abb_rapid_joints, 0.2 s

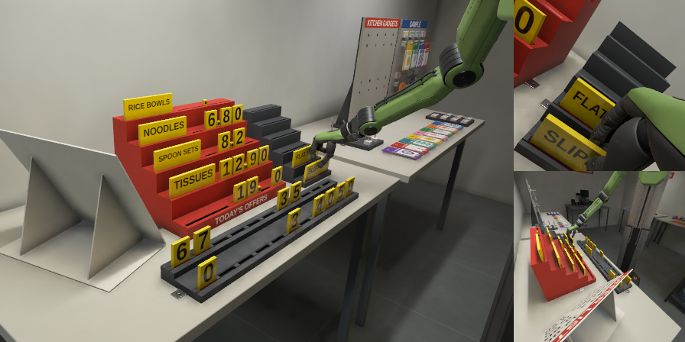R joints -8 36 52 -5 49, 368 -551 63, 18 -13 -98, 84 -50 22, 5, tips 15 36 125, 24 55 126, 7 56 125, -10 41 65. Torso joints 933. Base. Camera 443 759 526, 9 -93 -36, -99 -12 7
MoveAbsJ [-8.3,36.1,51.6,-4.5,48.6], vmax, fine, tool0;
g_MoveTo 4.7;
Set_thumb [14.6,35.9,124.5];
Set_index [23.8,55.3,125.8];
Set_middle [6.6,55.8,125.4];
Set_ring [-9.9,40.5,65.5];
Set_torso [933.4];
Set_base [0.0,0.0,0.0];

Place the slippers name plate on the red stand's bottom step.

MoveAbsJ [-12.1,38.4,58.5,-8.9,52.6], vmax, fine, tool0;
g_MoveTo 0.0;
Set_thumb [16.5,52.3,118.8];
Set_index [22.4,49.8,123.3];
Set_middle [5.5,50.8,122.9];
Set_ring [-9.9,40.5,62.9];
Set_base [0.1,0.0,0.0];
